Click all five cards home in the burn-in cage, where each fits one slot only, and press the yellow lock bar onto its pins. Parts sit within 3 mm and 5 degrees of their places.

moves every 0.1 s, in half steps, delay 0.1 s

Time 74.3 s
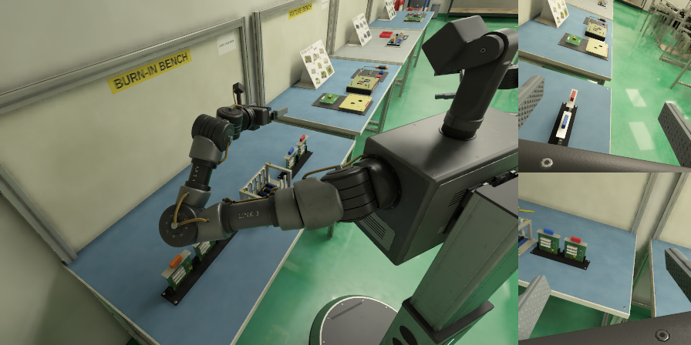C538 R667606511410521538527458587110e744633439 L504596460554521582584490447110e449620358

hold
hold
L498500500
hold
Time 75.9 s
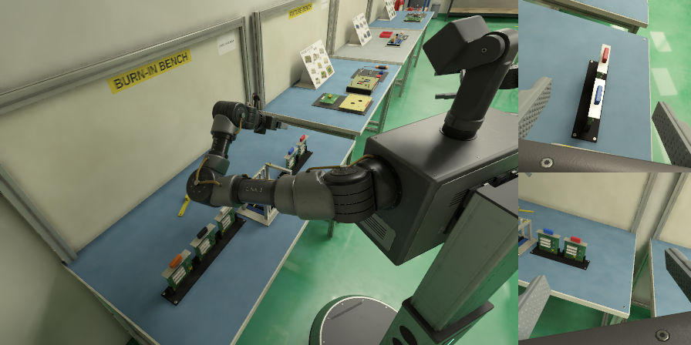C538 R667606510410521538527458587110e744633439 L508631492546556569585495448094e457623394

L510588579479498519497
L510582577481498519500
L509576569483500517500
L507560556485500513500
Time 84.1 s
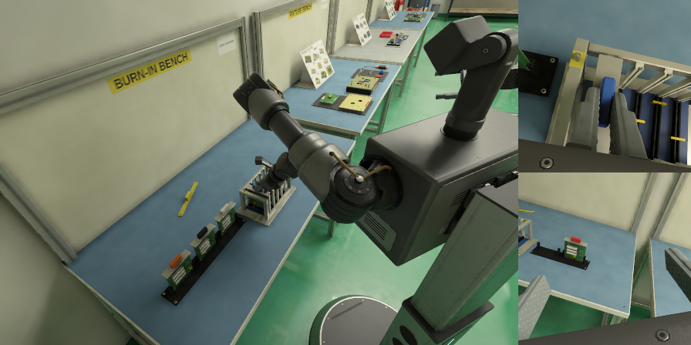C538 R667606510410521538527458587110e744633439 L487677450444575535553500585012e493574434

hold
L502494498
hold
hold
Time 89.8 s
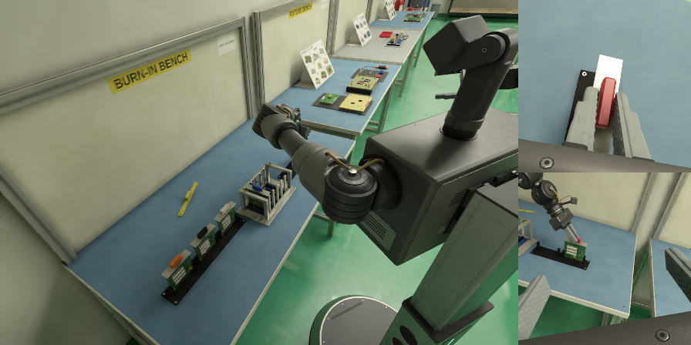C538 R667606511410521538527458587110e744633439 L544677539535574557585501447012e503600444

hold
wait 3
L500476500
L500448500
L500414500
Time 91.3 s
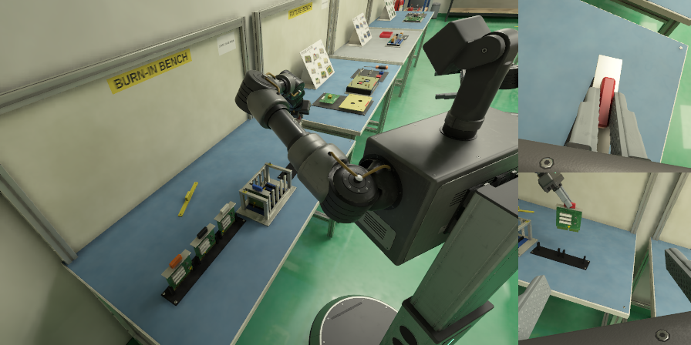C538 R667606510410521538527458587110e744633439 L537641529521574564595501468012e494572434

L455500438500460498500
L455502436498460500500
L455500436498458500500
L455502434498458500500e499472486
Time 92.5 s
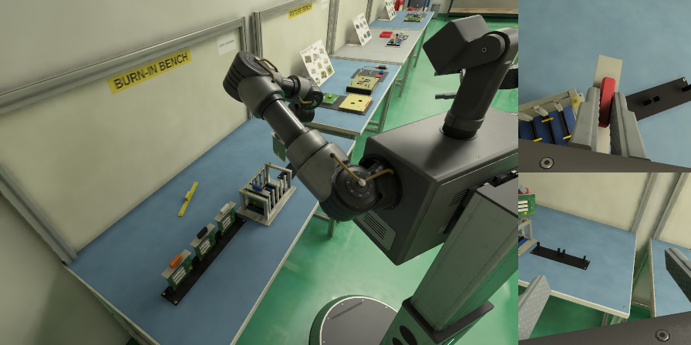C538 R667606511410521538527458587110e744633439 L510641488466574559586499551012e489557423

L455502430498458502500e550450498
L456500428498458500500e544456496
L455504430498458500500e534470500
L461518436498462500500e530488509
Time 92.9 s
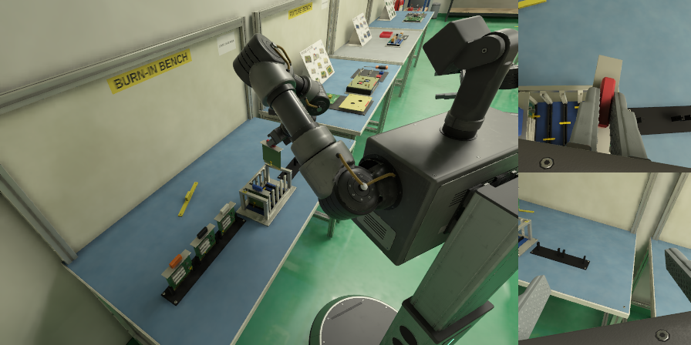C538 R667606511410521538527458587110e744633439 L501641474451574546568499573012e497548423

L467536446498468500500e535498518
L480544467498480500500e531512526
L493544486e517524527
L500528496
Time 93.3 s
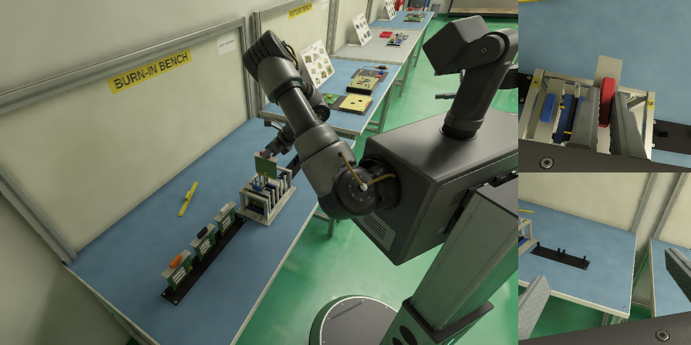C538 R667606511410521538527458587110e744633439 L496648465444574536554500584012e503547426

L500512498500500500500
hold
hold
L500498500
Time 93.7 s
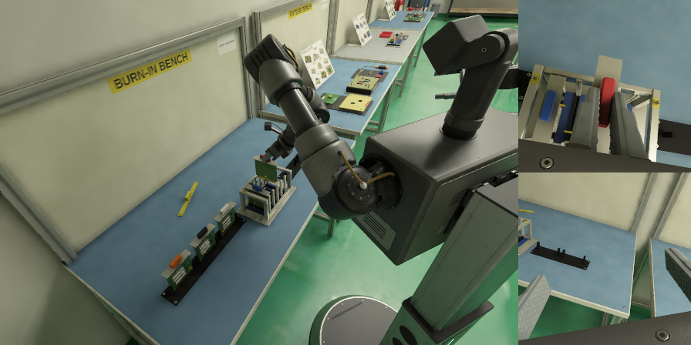C538 R667606510410521538527458587110e744633439 L496651464443574536553500585012e503549428

L500504502
L498516502500498500500
L498524500
L498526500
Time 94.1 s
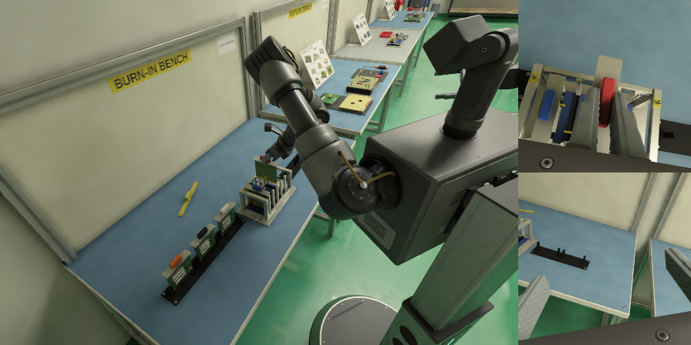C538 R667606511410521538527458587110e744633439 L496653465443574535553500585012e503551429

L498532500
L500544498
L500556498
L500564500
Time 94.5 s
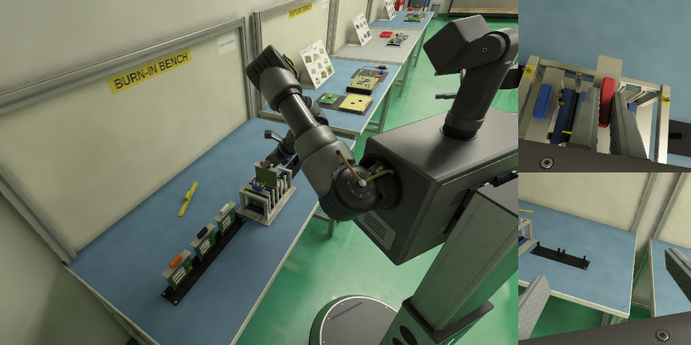C538 R667606510410521538527458587110e744633439 L496660464443574536553500585012e503557432

L500564500
L500556500e511550525
L500542498
L500530498
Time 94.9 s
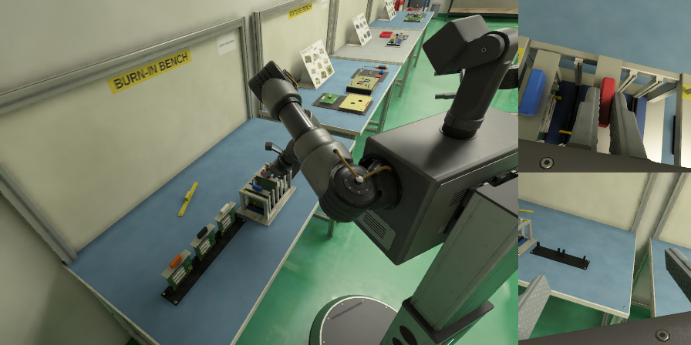C538 R667606511410521538527458587110e744633439 L496673465443574535553500585012e504568438

L500524498
L500522500
L498522500
L498520500
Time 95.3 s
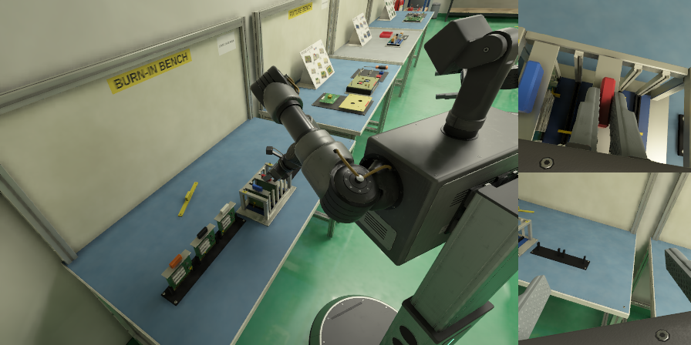C538 R667606510410521538527458587110e744633439 L496676464443574536553500585012e505572440

L498510500
L500500500
L500494500
hold
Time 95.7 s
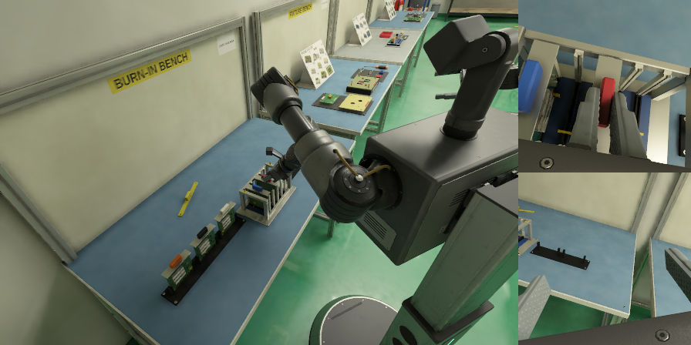C538 R667606511410521538527458587110e744633439 L496676465443574536553500585012e505573440

hold
L500494498
hold
L500494498500500500510
L500494498500500500509
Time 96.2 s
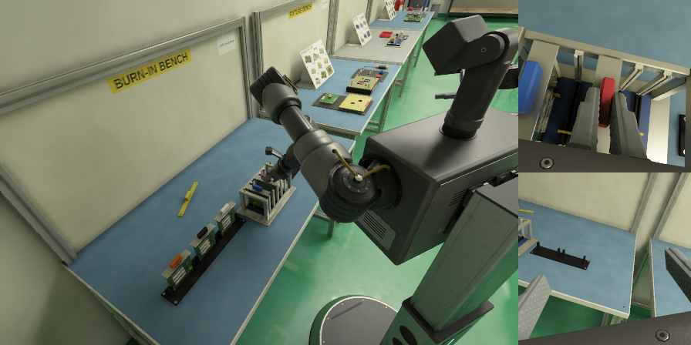C538 R667606511410521538527458587110e744633439 L496676465443574535553500585012e505573440

hold
L502496498
L502498498
L500478500
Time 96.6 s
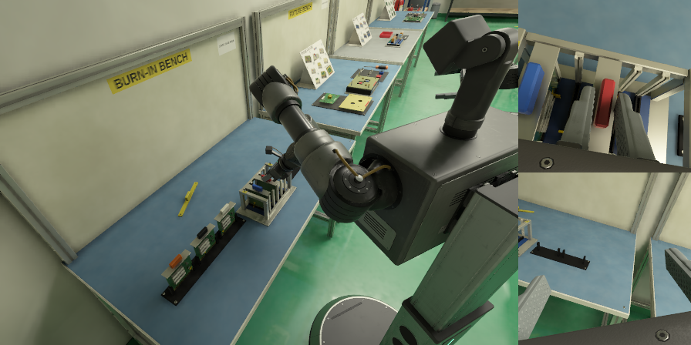C538 R667606510410521538527458587110e744633439 L496675464443574536553500585021e504572440

L498454500500500500503
L490432494500508500500
L481426485500518500509e461428446
L465448478498528500500
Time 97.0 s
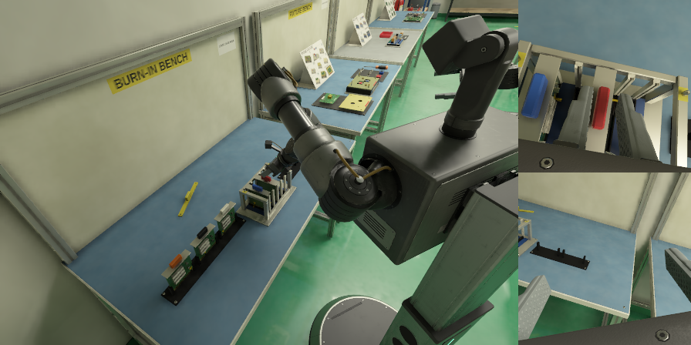C538 R667606511410521538527458587110e744633439 L495667464444574537554500584024e503565436

L455480474498534500507e390494424
L447500471498540500500e347536400
L447506469498542498506e328564367
L449504469498542498500e330586333
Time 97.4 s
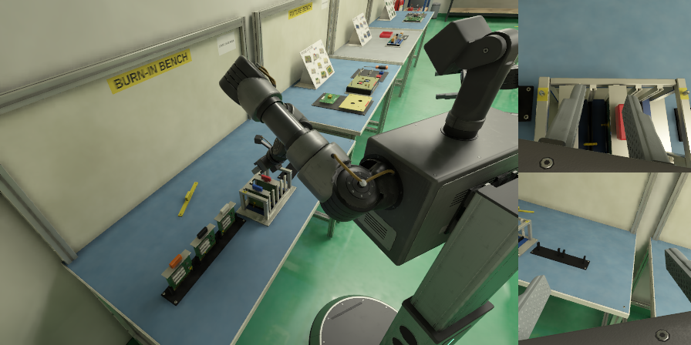C538 R668606511410521538527458587110e744633439 L487661459453575547572501569037e482561420

L452502468498542500507e349602308
L452500466498540500500e386602302
L452500466498540500506e422586302
L452500468500542500500e453570313
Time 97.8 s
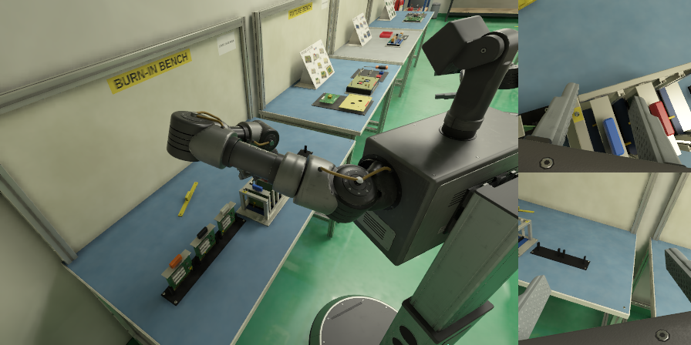C538 R667606510410521538527458587110e744633439 L477662453469576557589502546050e453579384

L453500470500544500507e476562335
L453500470500544500500e493552359
L454500468500542498506
L454500466498542498500
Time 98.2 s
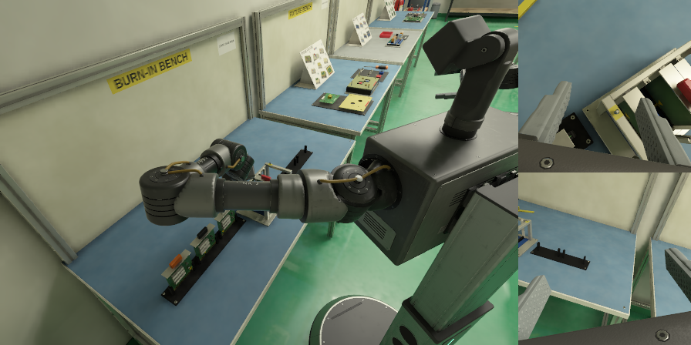C538 R667606510410521538527458587110e744633439 L467661446486577563598503519063e447591350

L454498468498542500507
L454500466498542500500
L454502466498542500506
L454502464498542500500
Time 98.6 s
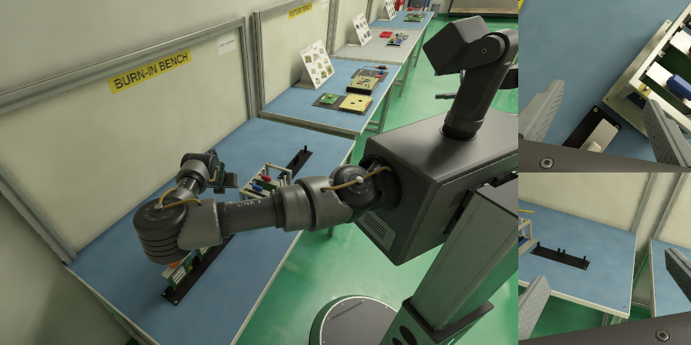C538 R667606510410521538527458587110e744633439 L458662439505578563599502489076e449597334

L454502464498540500506
L454502466498538500500
L458502468498536500500
L467502474498530500500
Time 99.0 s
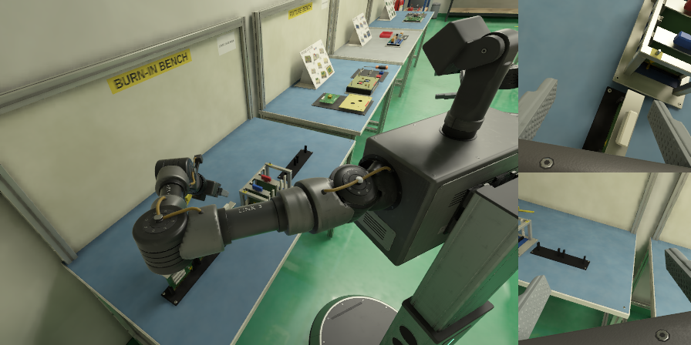C538 R667606510410521538527458587110e744633439 L448662431523578558592502462088e450598331

L477502483498520500500
L488500491498510500500
L496500496498504502503
hold
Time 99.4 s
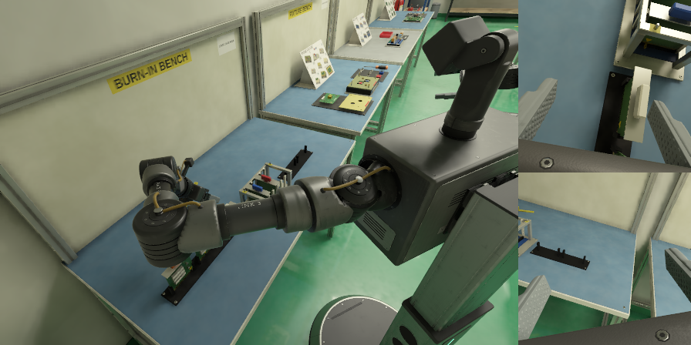C538 R667606511410521538527458587110e744633439 L443662427532578553585501448088e449597334

L500500500500500500500
hold
hold
hold
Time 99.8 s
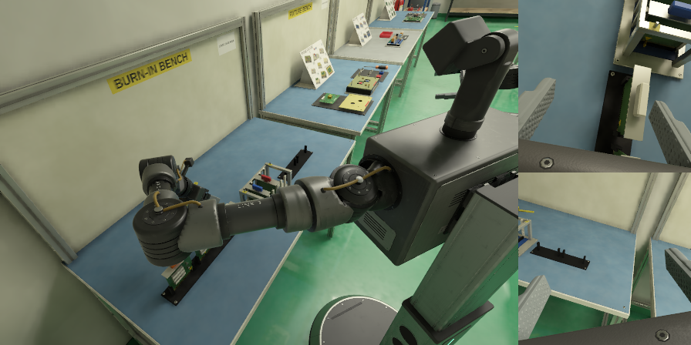C538 R667606510410521538527458587110e744633439 L443662427532579553585501447091e449597334

L518506497500500500484
L536516494500500500460
L557526489502500502460
L565532487502500502460
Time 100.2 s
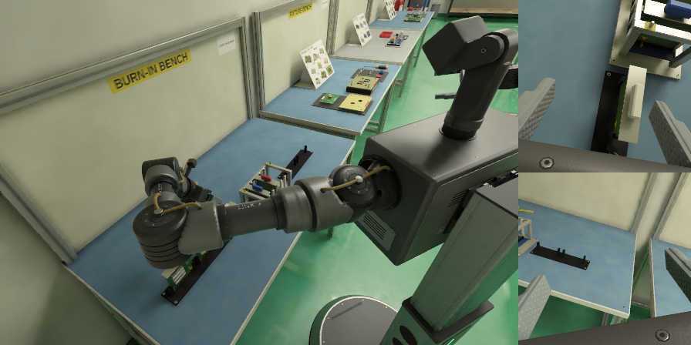C538 R667606511410521538527458587110e744633439 L447664427532579552585501447090e449598333

L555544487500500500460
L532550492500500500465
L514550497
L504540500
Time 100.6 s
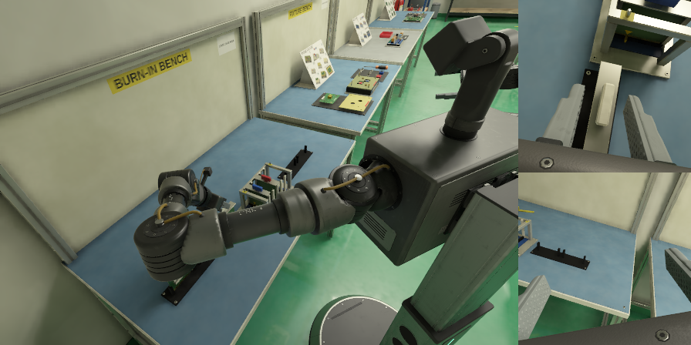C538 R667606510410521538527458587110e744633439 L457672424531579553585502447032e450600329

L500524500
hold
hold
L500500500500500500474
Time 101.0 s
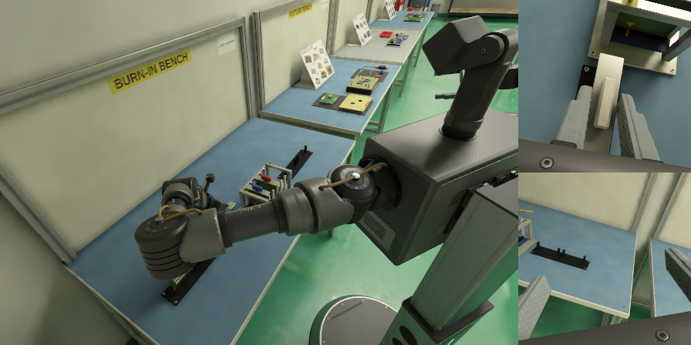C538 R667606511410521538527458587110e744633439 L458678425531579553585502447026e450601330

hold
hold
hold
hold
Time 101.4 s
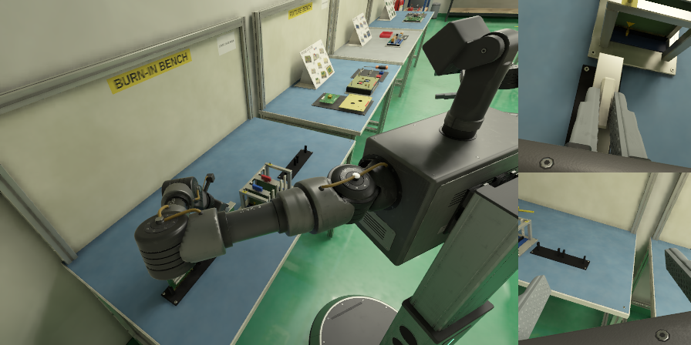C538 R667606510410521538527458587110e744633439 L458677425531579553585502447011e450601330

hold
L500476500
L500448500
L500416500
L502396500
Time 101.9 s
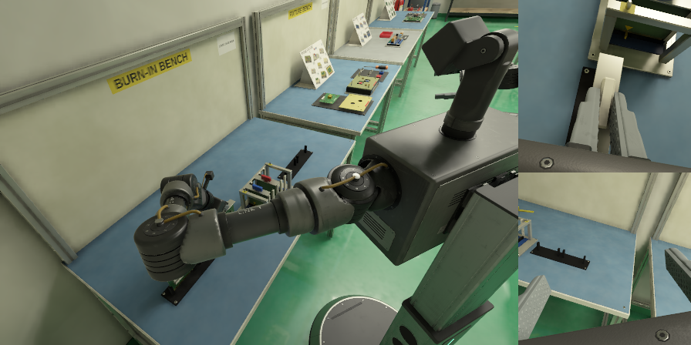C538 R667606511410521538527458587110e744633439 L458673425531579553585502447011e451601329

L504384502500498500500
L506384506500494500500
L515404517500482500500
L525430527500470498500
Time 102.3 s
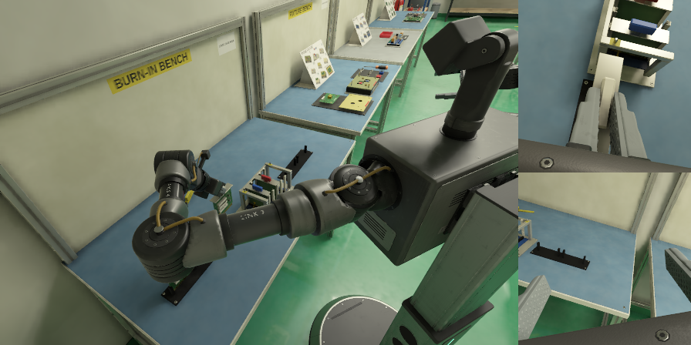C538 R667606510410521538527458587110e744633439 L458651425530579554586502449011e451598327

L530460534500462498500
L530482534502460500500
L530496532502460500500
L530500532500460498500e494478532
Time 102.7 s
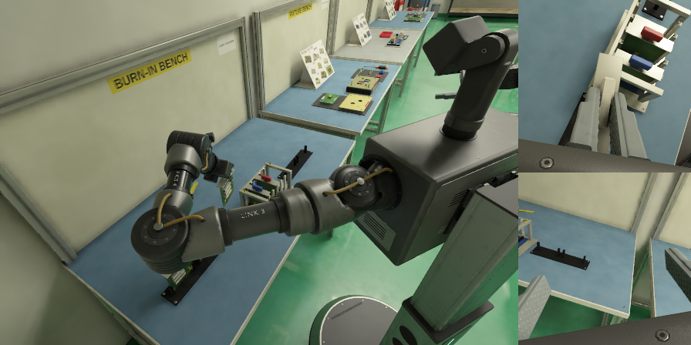C538 R667606510410521538527458587110e744633439 L463641431516579559596502471011e450596329

L530498532500460498500e492468546
L528498531500460500500
L531500530500458500500
L531500530500460500500
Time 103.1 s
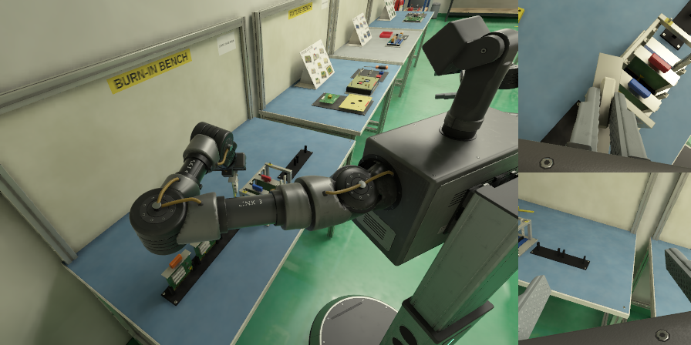C538 R667606510410521538527458587110e744633439 L469641437499579562600501500011e449591338

L531500530500460500500
L531500528500460498500
L533500530500458498500e524416625
L533498530500458500500e543394634
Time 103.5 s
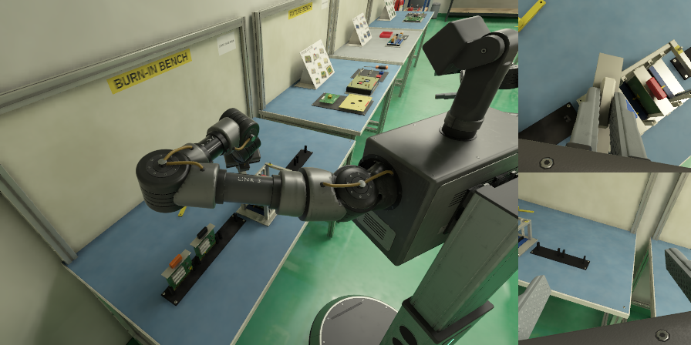C538 R667606510410521538527458587110e744633439 L475642443482579559596501528011e448581357

L531496528500458500500e567386637
L531498526500458500500e585392636
L531498526500458500500e596412631
L531500524500460500500e604426619
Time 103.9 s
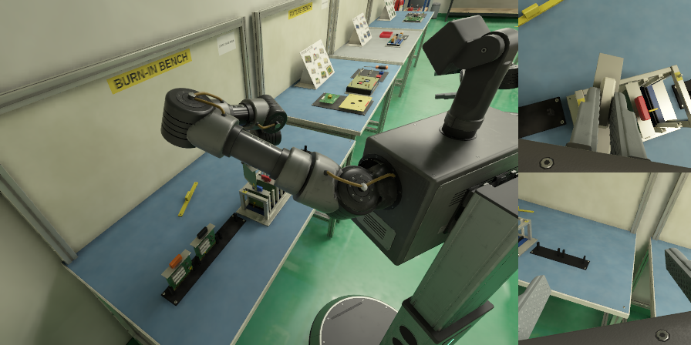C538 R667606511410521538527458587110e744633439 L482641449466578552584500554011e460559385

L531500524500458498500e611436606
L531502526500460498500e604454591
L529516521500464500500e588486584
L525532517500470500500
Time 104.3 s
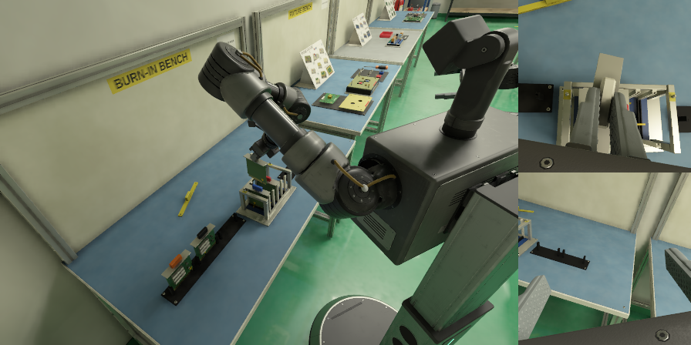C538 R667606511410521538527458587110e744633439 L488642455453579540565500576011e481546407

L513544511500480500500
L506544504
L500528498
L500510498
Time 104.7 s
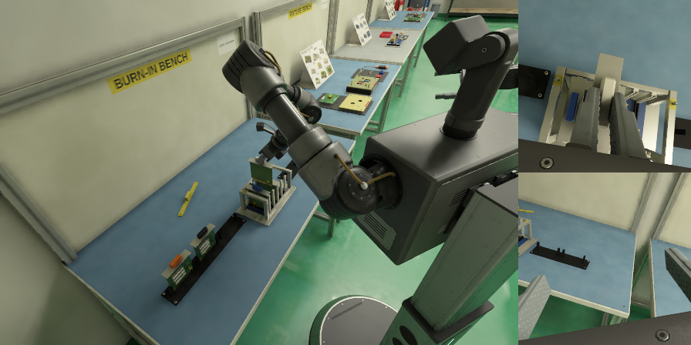C538 R667606511410521538527458587110e744633439 L491649457447579532553500585011e490551420

L500500498
hold
hold
hold
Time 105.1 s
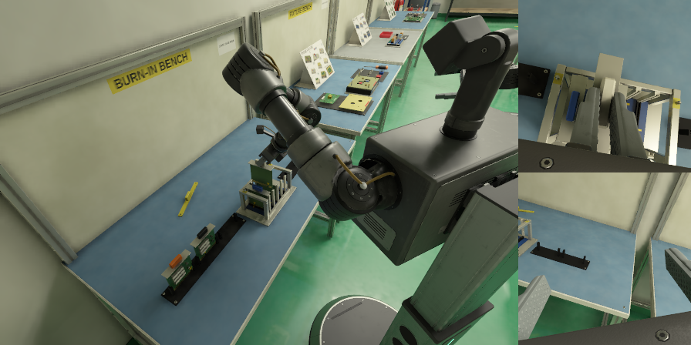C538 R667606510410521538527458587110e744633439 L491651457447578533553500585011e490552421

L500510500
L500520498500498498500
L500526500
L500528500
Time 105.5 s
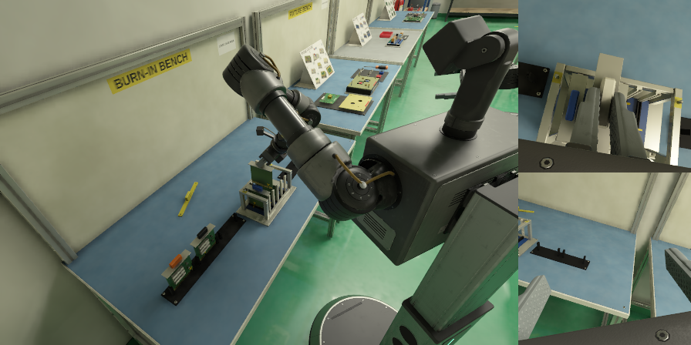C538 R667606510410521538527458587110e744633439 L491653457448579533553500585011e490554422

L500538500
L500550500
L500562500
L500566500e507554530
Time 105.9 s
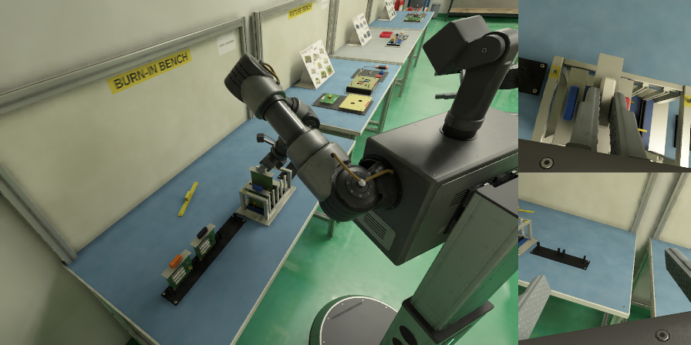C538 R667606510410521538527458587110e744633439 L491661457448579532553500585011e490560426

L500560500
L500550500
L500536498
L500528498
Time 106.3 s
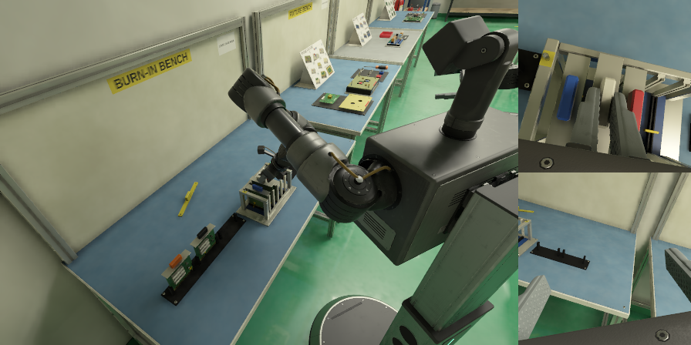C538 R667606511410521538527458587110e744633439 L491673457448579532553500585011e490571431

L500522498
L500524500
L500522500
L500516500
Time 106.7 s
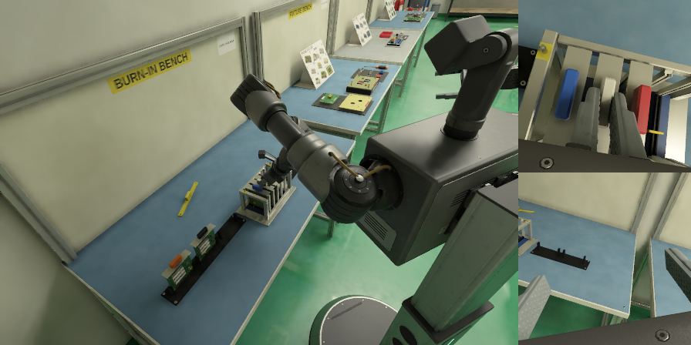C538 R668606510410521538527458586110e744633439 L491676457447578533553500585011e491575433

L500506500
L500496500
L500494500
hold
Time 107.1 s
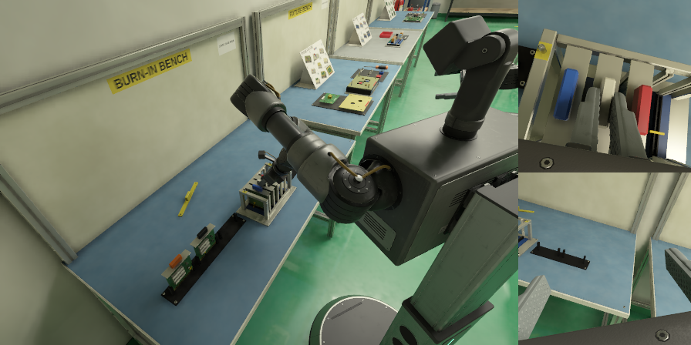C538 R667606510410521538527458587110e744633439 L491677457447578533553500585011e491575433

hold
hold
hold
L502496498500500500510
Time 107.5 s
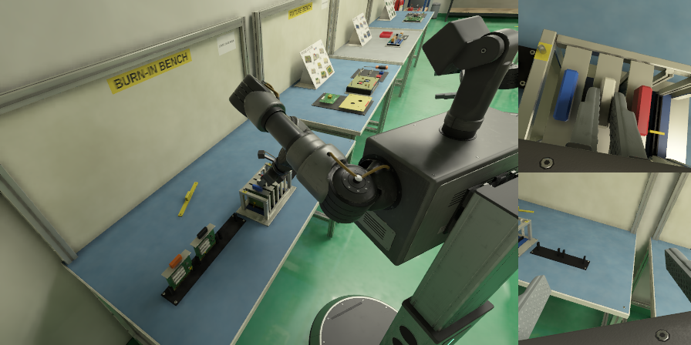C538 R667606511410521538527458587110e744633439 L491677457448579533553500585011e490574433

L502496498500500500509
hold
hold
L498488500
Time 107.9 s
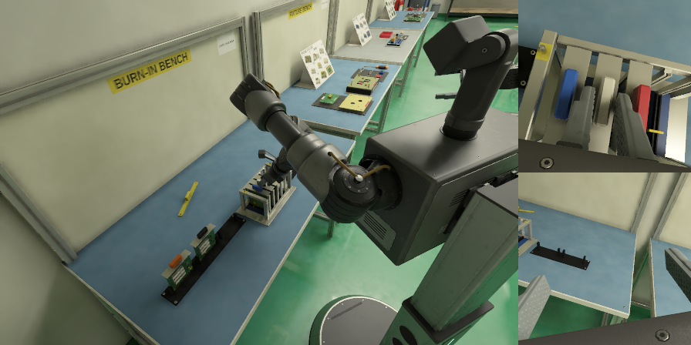C538 R667606510410521538527458587110e744633439 L491676457448579533553500585020e491574433

L498464500
L494440494500504500503
L483426485500512500500e469432446
L465436472500522500509
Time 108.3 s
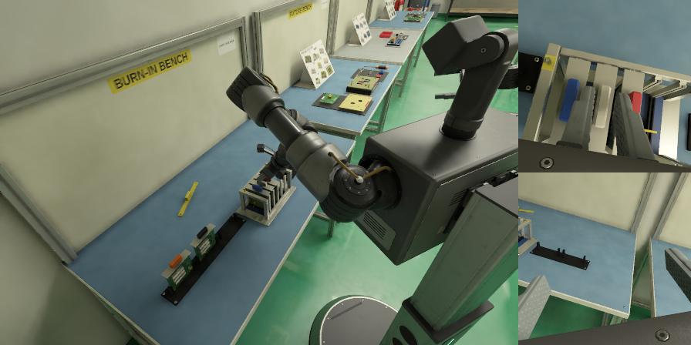C538 R667606511410521538527458587110e744633439 L490668457448579534555500584022e489568430

L450466461500532500500
L440494455498538498507e366526367
L436504453500540498500e350564330
L436504451500542500506
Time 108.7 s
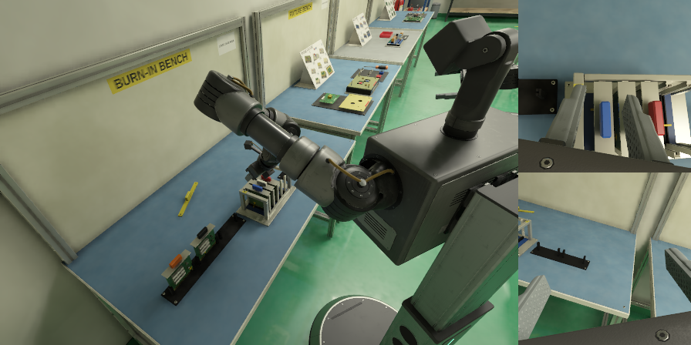C538 R667606511410521538527458587110e744633439 L481661449458579544572500569036e471563409

L438502449500542500500
L442498451502542500507
L442498451502542500500e459612274
L440500451500542502506
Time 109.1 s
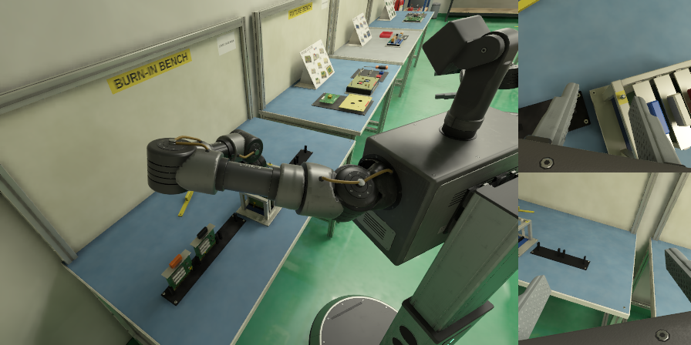C538 R667606510410521538527458587110e744633439 L469661439472579554589500546049e449581366

L438502451500542500500
L440502451502542500507
L440500449502542500500
L442500449502542500506
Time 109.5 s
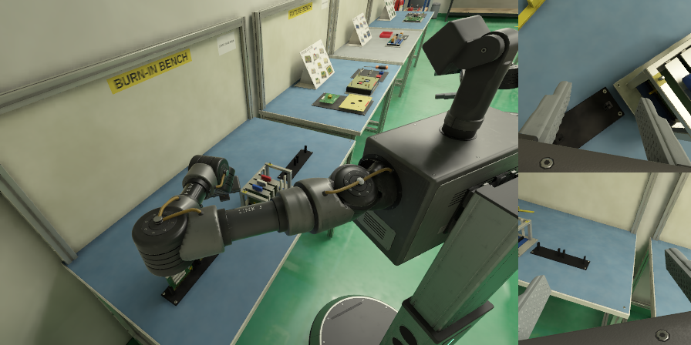C538 R667606510410521538527458587110e744633439 L456662429489579560598500518062e450598330

L442500449500542500500
L442502449500542502507
L440502449500542502500
L441502447500542500506
